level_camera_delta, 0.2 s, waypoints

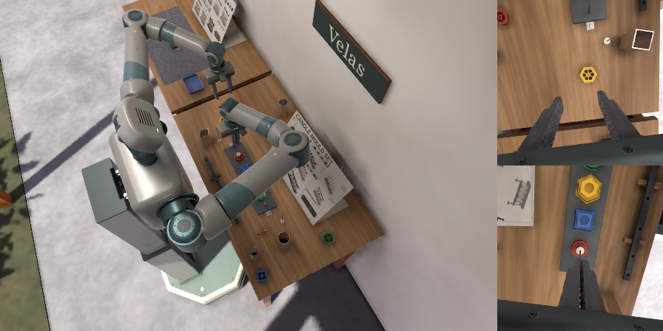R -134 1323 783, 0 100 0, -90 0 -44, 3. L -195 1273 1029, 1 100 0, -89 0 -45, 60. Base. Camera 2335, -5 89 45, 100 6 0

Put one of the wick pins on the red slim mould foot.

R500502500500500500497 L500500500 B500500500
